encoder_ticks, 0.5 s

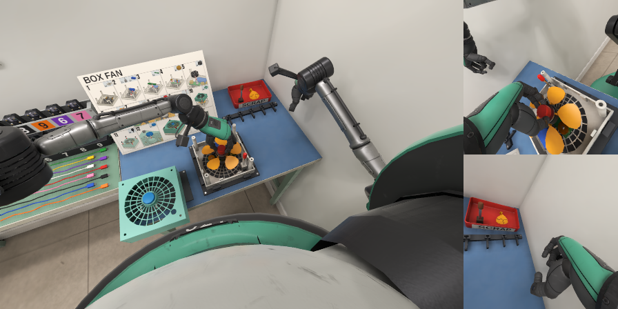R joints 10 33 -6 106 8 -83 47, 490 -363 965, 1 0 -100, 81 -59 0, 20, tips 17 22 106, 17 72 108, 6 43 75, -10 40 66, -21 39 60. L joints 67 18 -95 75 104 -50 -61, 411 -71 899, 0 0 -100, 26 97 0, 23, tips 16 -28 124, 24 -66 125, 5 -67 125, -10 -43 56, -22 -41 51. Torso joints 392. Base. Head -15 59. Camera 71 -17 1434, 49 -13 -86, -26 -97 0
2162,2421,1978,3249,2137,1100,2584,20,17,22,106,17,72,108,6,43,75,-10,40,66,-21,39,60,2811,2255,972,2903,3228,1483,1355,23,16,-28,124,24,-66,125,5,-67,125,-10,-43,56,-22,-41,51,392,0,0,2048,1878,2716

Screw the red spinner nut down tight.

2163,2420,1977,3250,2136,1099,2585,20,16,22,106,16,72,107,6,43,74,-10,40,65,-22,39,59,2806,2021,1025,2528,3287,1094,794,9,16,-52,116,22,-52,121,5,-54,120,-10,-43,56,-22,-41,51,392,0,0,2048,1878,2716
